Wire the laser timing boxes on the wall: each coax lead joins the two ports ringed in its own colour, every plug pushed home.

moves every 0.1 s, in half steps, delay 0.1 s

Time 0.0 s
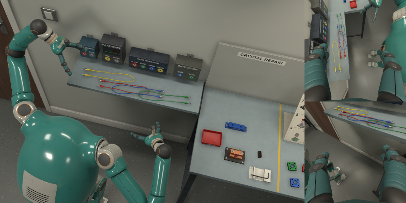C557 R507883458463556575591505541126t500425646i512574647m488574647e514892354 L420814515564574482463509407126t500575645i512426647m488426647e337830537

hold
E503510
E511535
E521566
E529588
E530591
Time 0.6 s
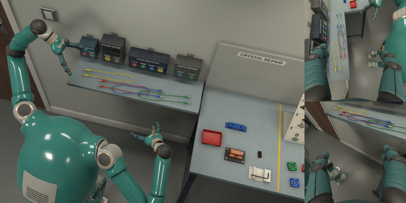C557 R507883458463556575591505541126t500425646i512574647m488574647e514892354 L420814515564574482463509407126t500575645i512426647m488426647e337830537

E524573
hold
hold
hold
hold
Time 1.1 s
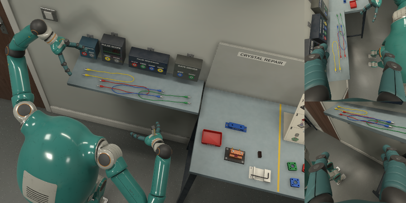C557 R507883458463556575591505541126t500425646i512574647m488574647e514892354 L420814514564574482463509407126t500575645i512426647m488426647e337830537

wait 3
R500496500 L499496498
R500484500e501484497 L498482496502500499500e514492503
R499468498502500499500e500468496 L498466494e521480504
R499454498e502456495 L498452494502500499500e519466499
R499444498502500499500e507450497 L498442496502500499500e517456493
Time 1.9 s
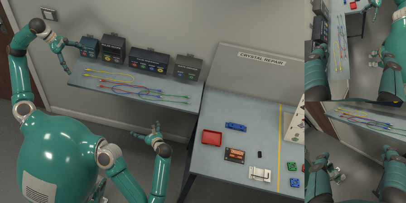C557 R507880457463555575591505541126t500425646i512574647m488574647e514888354 L420811514565574483463510408126t500575645i512426647m488426647e340827537

R499444498e508452499 L498444496e513454488
R499452498502500499500e506456498 L498452496e504456488
R500458500e505458496 L499458498e498460486
R500464500e505462496 L500464500e498464484
R500460500e507458497 L500460500502500499500e496462480
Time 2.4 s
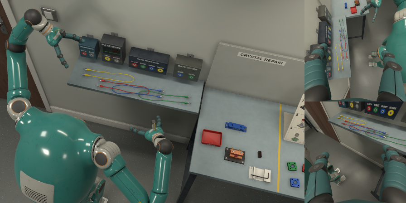C557 R506865457463554576591503541126t500425646i512574647m488574647e516876353 L419796512565574483463511408126t500575645i512426647m488426647e342815534

R500460500e509456496 L501460502e495460476
R502474499496500502500e509460496 L503474507498500501500e495472476
R502492504494500502500e507472497 L506496515494500502500e497490482
R502502506 L505506513e499500492
L504512509
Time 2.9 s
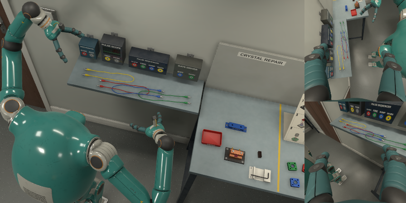C557 R507857457463555575591505541126t500425646i512574647m488574647e518866352 L420788513565574483463511408126t500575645i512426647m488426647e341807529

hold
hold
L498494496
B497500500
B487500500
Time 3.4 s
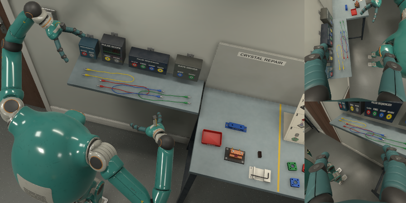C557 R507858458463555574591505541126t500425646i512574647m488574647e518865352 L420789515565574482463510408126t500575645i512426647m488426647e341808529

B477500500
L495494487500500500500 B475500500
B485500500
hold
hold
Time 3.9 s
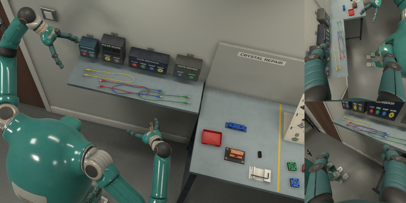C557 R503857448463555575591505541126t500425646i512574647m488574647e515865344 L416788505565574482463510408126t500575645i512426647m488426647e338808520

R504502509498500501500
hold
hold
hold
hold
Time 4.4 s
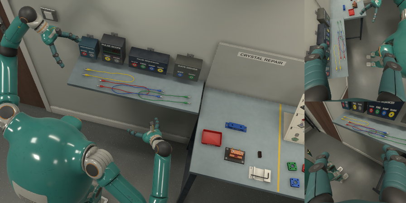C557 R503857449463555574591506541126t500425646i512574647m488574647e515865344 L417789506564574482463509408126t500575645i512426647m488426647e338808521

hold
hold
R499500498 L499500498
hold
hold
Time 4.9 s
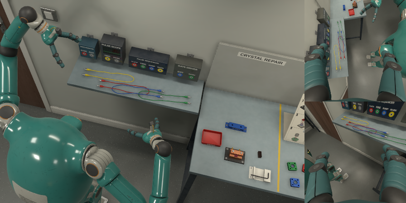C557 R504857449463556574591506541126t500425646i512574647m488574647e515865344 L417789506564574482463509408126t500575645i512426647m488426647e338808521

hold
hold
hold
hold
hold
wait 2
